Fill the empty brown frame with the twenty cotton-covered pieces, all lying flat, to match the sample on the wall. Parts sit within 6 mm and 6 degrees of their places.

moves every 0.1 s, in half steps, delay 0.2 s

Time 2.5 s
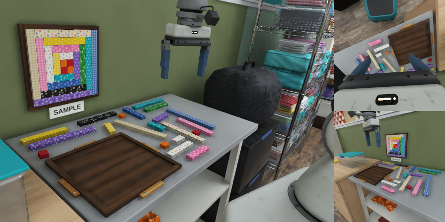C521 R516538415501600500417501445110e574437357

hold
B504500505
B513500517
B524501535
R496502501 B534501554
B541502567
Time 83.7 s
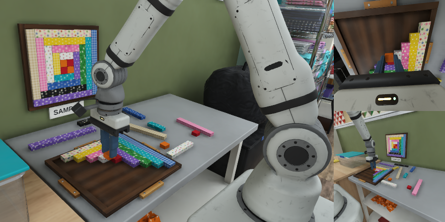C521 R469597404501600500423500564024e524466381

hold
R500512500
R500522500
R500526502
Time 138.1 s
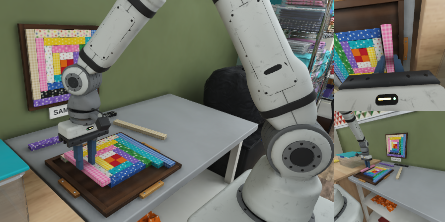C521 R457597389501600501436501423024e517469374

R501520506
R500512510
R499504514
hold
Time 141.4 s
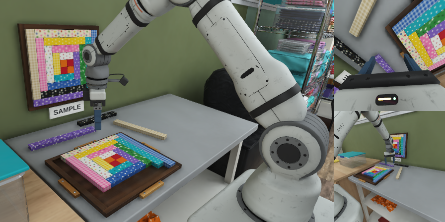C521 R449594453501600500538499408082e511487408

R490526586502448500500
R492526566502458500500
R496522542502470500500
R496514524500480500500
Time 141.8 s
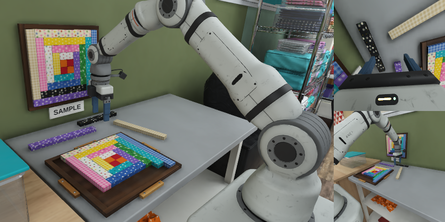C521 R447598473501600500570499429082e508499418

R498506510
hold
hold
hold
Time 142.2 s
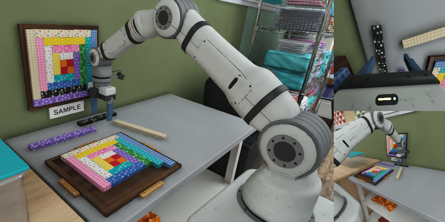C521 R446601478501600500578499438082e507502420

hold
R500510500502500500500
R500518500502500500460
R500516500500500500460
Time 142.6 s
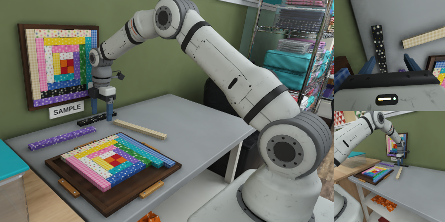C521 R446602478501600500578499437082e507502420

R500506500500500500460
R502500500500500500460
R502500500500500500460
R500500500500500500460
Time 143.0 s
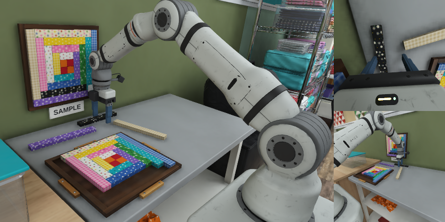C521 R446604478501600501578500437063e506503421

R500500500500500500467
hold
hold
hold
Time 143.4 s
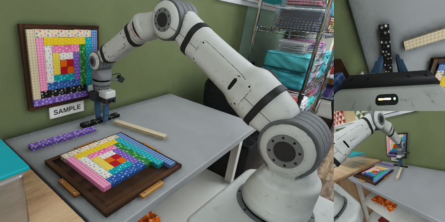C521 R446604478501600500578500437027e506503421

hold
hold
R500500500500500500495
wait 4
R500486498
R504470491
R513460470
R525462448
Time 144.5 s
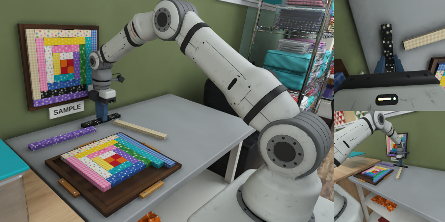C521 R446603478501600500578499437024e507501420

R535470422
R543474405
R550482393
R553486389498502500500
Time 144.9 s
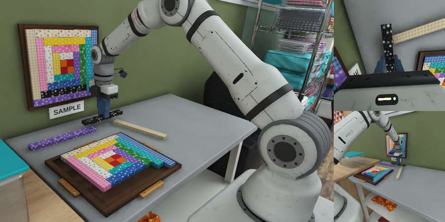C521 R453595463501600501578500437024e512488411

R554490387
R552490387
R552490387
R552490387
